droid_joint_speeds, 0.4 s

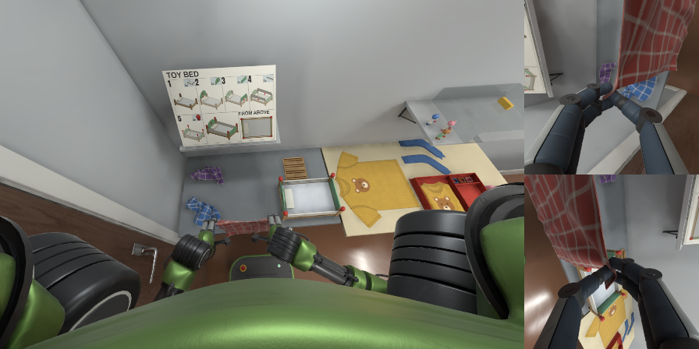R joints -61 -32 136 -6 -97 60, 287 -55 325, 75 4 -66, 66 -3 75, 0, tips 0 -6 146, 12 4 147, -12 5 148. L joints -27 -48 142 -4 -86 28, 282 179 325, 75 0 -66, -66 0 -75, 0, tips 0 3 146, 12 -7 148, -12 -2 146. Torso joints 836. Base. Camera 95 -4 1064, 47 -3 -88, -6 -100 0

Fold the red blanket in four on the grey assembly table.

[0.01, -0.01, -0.19, 0.04, 0.18, 0.02, 1.00, 0.000, 0.000, 0.000, 0.000, 0.000, 0.000, 0.000, 0.000, 0.000, 0.01, 0.03, -0.21, 0.02, 0.13, 0.00, 1.00, 0.000, 0.000, 0.000, 0.000, 0.000, 0.000, 0.000, 0.000, 0.000, 0.000, 0.000, 0.000, 0.000]
